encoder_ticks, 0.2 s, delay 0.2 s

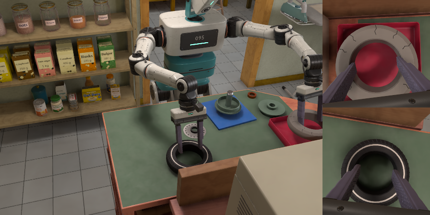R joints 95 26 -83 52 -101 83 27, 694 -248 79, 32 0 -95, -2 -100 0, 71. L joints 105 25 -107 43 -80 76 22, 706 298 94, 32 3 -95, 9 -100 0, 92. Torso joints 283. Base. Camera 1494 -623 965, -75 24 -62, 29 96 1
3126,2346,1104,2643,902,2991,2355,71,3244,2333,833,2535,1134,2912,2295,92,283,0,0,2048

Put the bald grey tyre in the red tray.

3125,2352,1104,2654,901,2991,2360,71,3243,2336,833,2540,1133,2909,2298,106,283,0,0,2048
